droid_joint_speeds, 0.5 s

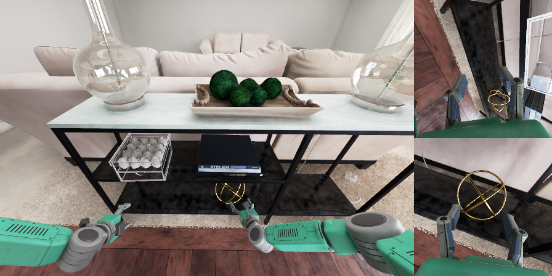R joints 49 24 66 72 -39 54 -49, 564 -172 155, 91 17 -38, 18 -98 0, 82. L joints 74 57 49 121 -11 61 26, 436 332 276, 73 -1 -68, 68 -1 73, 65. Torso joints 19. Base. Head 0 36. Camera 129 2 896, 81 0 -59, 0 -100 0

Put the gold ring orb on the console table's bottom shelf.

[-0.11, 0.19, -0.08, 0.54, -0.07, 0.42, -0.17, 0.16, 0.01, 0.00, 0.00, 0.01, 0.01, 0.00, 0.00, 0.44, -0.003, 0.000, 0.000, 0.000, 0.00, 0.00]
